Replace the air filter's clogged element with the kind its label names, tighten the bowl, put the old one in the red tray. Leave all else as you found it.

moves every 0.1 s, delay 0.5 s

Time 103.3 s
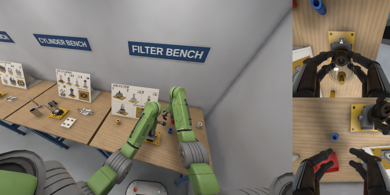C545 R543659355500600500403500524041t518471647i518529647m482529647r482471647e546614280 L507668334500600500490500400032t519523646i518476646m482477646r482524646e467629272

L499498499501501499500t500501500i500499500m500499500r500501500
L499499498501504499500t500501500i500499500m500499500r500501500
L499500498500515500500t500501500i500498500m500498500r500501500
L500500499500528501500t500502500i500499500m500498500r500502500
L500500499500541500500t500506500i500495500m500494500r500505500
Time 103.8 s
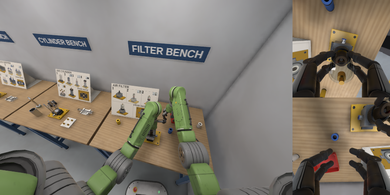C545 R543658355500600500403500524041t518471647i518529647m482529647r482471647e546614280 L507668334500600500495500400032t519524646i518476646m482476646r482525647e467629272

L499500499500549500500t499507500i500495500m500493500r500506500
L499500498500553500500t499506500i500496500r500504500
L499499499500554500500t499502500m500498500
L499499499500553500500
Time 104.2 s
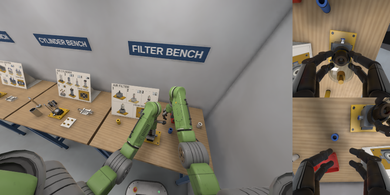C545 R543658355500600500403500524041t518471647i518529647m482529647r482471647e546614280 L507668335500600500474500404037t520526646i518473647m482474647r482527647e467629273

L500499499500553500500
L500500499500554501500
L500500499500554501500
Re500501501 L499499499500554500500e499488499
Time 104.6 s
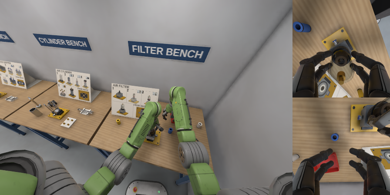C545 R543658355500600500403500524041t518471647i518529647m482529647r482471647e546614280 L507668334500600500415500448049t519533646i518468647m482467647r482532647e466626272

L499499498500553500500
L499499499500553500500
L500499499500554500500
L500499499500554500500
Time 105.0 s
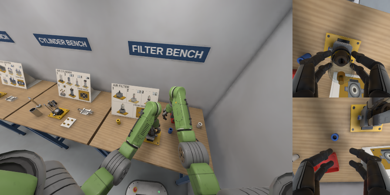C545 R543658355500600500403500524041t518471647i518529647m482529647r482471647e546614280 L507668335500600500403500523048t518533646i518468647m482468647r482532647e466622271

L500500499500553500500
L500499499500554500500
L499499499500554500500
L499499498500554500500
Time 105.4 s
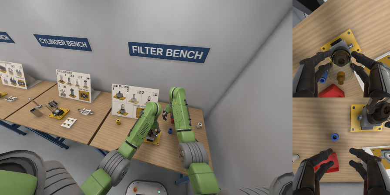C545 R543660355500600500403500524041t518471647i518529647m482529647r482471647e546616280 L507669335500600500448500586048t518533646i518468647m482468647r482532647e466619271

L499499498500553500500
L499499499500553500500
L500500499500553499500e500500501
L500500499500554499500
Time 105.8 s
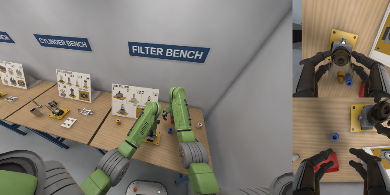C545 R543660355500600500403500524041t518471647i518529647m482529647r482471647e546615280 L507669335500600500524500597048t518533646i518468647m482468647r482532647e466616270

Re500500501 L499499499500554500500e500503501
L499498499501554500500
L500499499500550500500
L500499499500532500500
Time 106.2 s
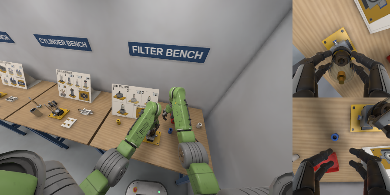C545 R543659355500600500403500524041t518471647i518529647m482529647r482471647e546615280 L507669335500600500586500552048t518532646i518468647m482468647r482532647e465613270

hold
L499500499500502500500
hold
hold
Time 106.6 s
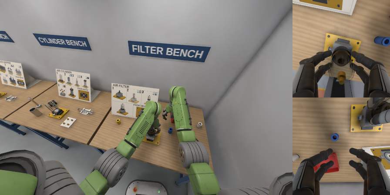C545 R543658355500600500403500524041t518471647i518529647m482529647r482471647e546614280 L507668334500600500597500478048t518532646i518468647m482468647r482532647e465612270

Lt500498500i500503500m500503500r500497500
L500500499500499500500t500495500i500505500m500505500r500495500
Lm500505500r500495500
L499499498500498500500t500496500i500505500m500505500r500495500
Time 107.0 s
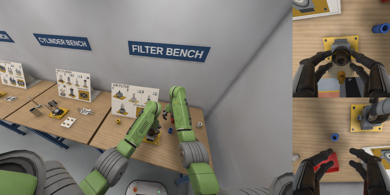C545 R543658355500600500403500524041t518471647i518529647m482529647r482471647e546614280 L507668335500600500594500467048t518532646i518468647m482468647r482532647e465611270

L499499498500496500500t500496500i500505500m500505500r500495500
L500499499501492500500t500499500i500505500m500505500r500495500
L500499499501484500500t500501500i500499500m500502500r500499500
L499499499500475500500t500494498i500510497m500510497r500491497
L499499499500462500500t500488497i500517495m500517495r500484495
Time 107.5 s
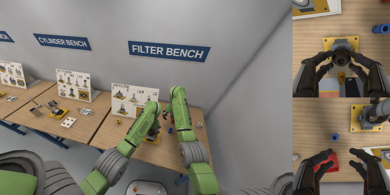C545 R543658355500600500403500524041t518471647i518529647m482529647r482471647e546614280 L507668334500600500595500469039t518528646i518473647m482472647r482528647e465611270

L500499499500452500500t500486496i500520493m500519493r500480493
L500499499500447500500t500487496i500520493m500519493r500479492
L500499499500446500500t500486495i500522492m500522492r500477491
L500499499501447500500t500484495i500524491m500524491r500475491
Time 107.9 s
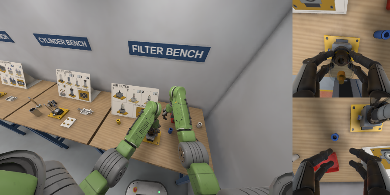C545 R543658355500600500403500524041t518471647i518529647m482529647r482471647e546614280 L507668334500600500600500491037t518527646i518474647m482475647r482526647e465613270

L499499499501446500500t500483494i500526490m500525490r500474490
L499499499500446500500
L499499500500446500500
L499499500500447500500
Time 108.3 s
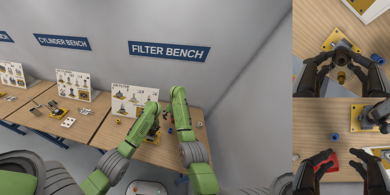C545 R543658355500600500403500524041t518471647i518529647m482529647r482471647e546614280 L507668334500600500580500560033t519525646i518476646m482477646r482524646e466616270

L499499499500447500500
L499499499500446500500
L499499499500446500500
L499498499500447500500
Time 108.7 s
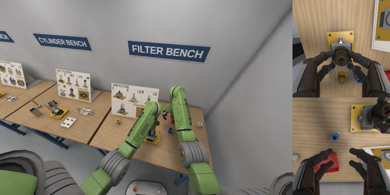C545 R543658355500600500403500524041t518471647i518529647m482529647r482471647e546614280 L507668334500600500514500599032t519524646i518476646m482477646r482524646e466621271

L498498499501447500500
L499498499501447500500
L499498499500446500500
L499498499500446500500e501500502
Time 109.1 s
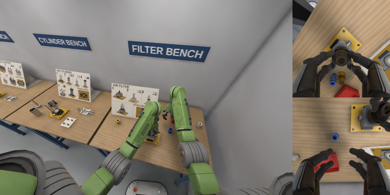C545 R543658355500600500403500524041t518471647i518529647m482529647r482471647e546614280 L507668334500600500440500580032t519524646i518476646m482477646r482524646e466624272

L499497499500447500500e500497501
L499497498500447500500e500498501
L499497498501446500500e500499501
L499496498501446500500e500498501
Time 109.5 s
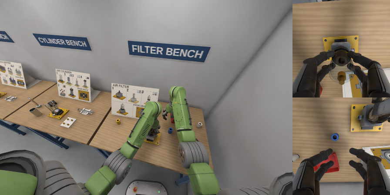C545 R543658355500600500403500524041t518471647i518529647m482529647r482471647e546614280 L507668334500600500401500514032t519524646i518476646m482477646r482524646e467628272

L499496498500447500500e500499501
L499496498500447500500e501499502
L499495498500450500500e501499501
L500495498501468500500
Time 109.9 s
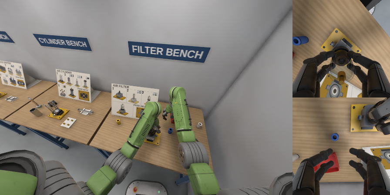C545 R543659355500600500403500524041t518471647i518529647m482529647r482471647e546615280 L507668334500600500420500440032t519524646i518476646m482477646r482524646e467629272

hold
L500496498500498500500
hold
Lt499488496i501520493m501519493r501480493
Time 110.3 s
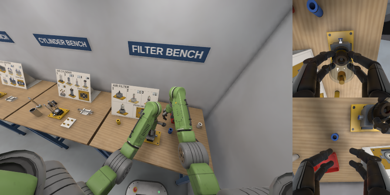C545 R543659355500600500403500524041t518471647i518529647m482529647r482471647e546615279 L507668334500600500484500401032t519524646i518476646m482477646r482524646e467629272

Lt500496499i500507498m500507498r500493498
L500497498t500501500i500499500m500499500r500501500
L500498498500502500500t500501500i500499500m500499500r500501500
L500499499500505500500t500502500i500499500m500499500r500502500
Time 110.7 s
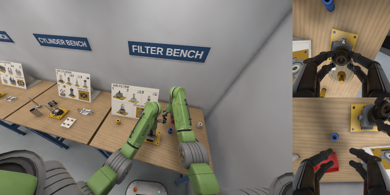C545 R543659355500600500403500524041t518471647i518529647m482529647r482471647e546615279 L507668334500600500495500400032t519524646i518476646m482477646r482524646e467629272

L500500499500515500500t500502500i500499500m500499500r500502500
L500500499500528500500t500506500i500495500m500494500r500506500
L500500499500541500500t499507500i500494500m500493500r500506500
L499500499500549500500t499505501m500493500r500504500
L499500498500553500500t499501501i500498500m500497500
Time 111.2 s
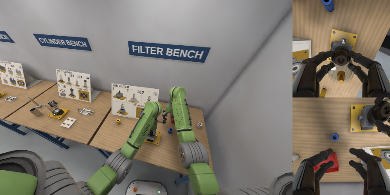C545 R543659355500600500403500524041t518471647i518529647m482529647r482471647e546615280 L507668334500600500492500400037t519526646i518473647m482474647r482526647e467629273

L499499498500553500500
L499500499500553500500t500499500m500501500
L500499499500554500500
L499500499500554500500
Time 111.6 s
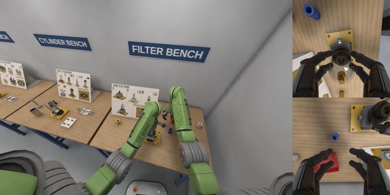C545 R543659355500600500403500524041t518471647i518529647m482529647r482471647e546615280 L507668335500600500442500419049t519533646i518468647m482468647r482532647e467627272

L500499499500554500500
L499499499500554500500
L499499499500554500500
L500499499500553500500
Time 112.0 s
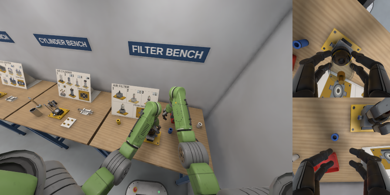C545 R543659355500600500403500524041t518471647i518529647m482529647r482471647e546615280 L507668335500600500401500484048t518532647i518468647m482468647r482532647e466624271

L500499499500553500500
L500500499500554500500
L499500499501554500500
L499499499501553500500
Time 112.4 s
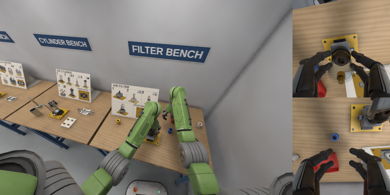C545 R543659355500600500403500524041t518471647i518529647m482529647r482471647e546615280 L507668334500600500419500559048t519532647i518468647m482468647r482532647e466620271

L499499498500553500500
L500499498500554500500
L500499499500554500500
L500499499500554500500
